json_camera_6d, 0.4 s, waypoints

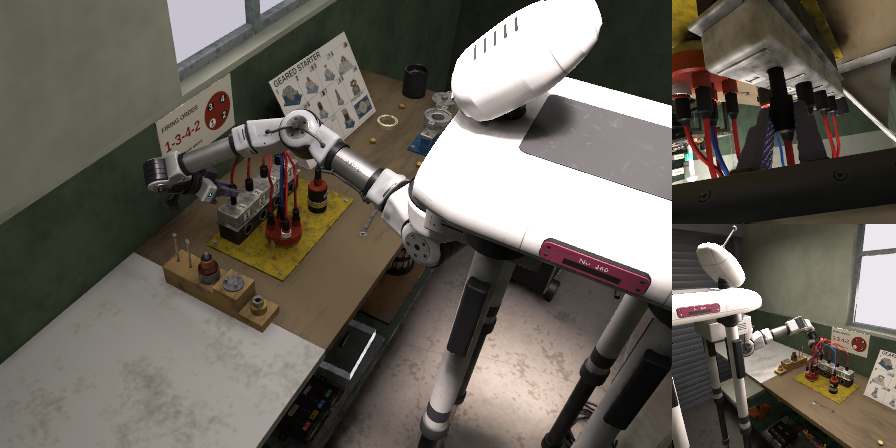R -274 -89 1539, 61 11 79, -62 -56 56, 20. Base. Camera 1145, 4 -73 -68
{"arm": {"position": [-0.274, -0.089, 1.539], "rotation": [-0.498, 0.824, 0.268, -0.619, -0.555, 0.555], "gripper": 0.020}, "base": [0.000, 0.000, 0.000]}

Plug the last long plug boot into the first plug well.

{"arm": {"position": [-0.274, -0.077, 1.550], "rotation": [-0.503, 0.823, 0.265, -0.622, -0.558, 0.550], "gripper": 0.000}, "base": [-0.001, 0.000, 0.000]}
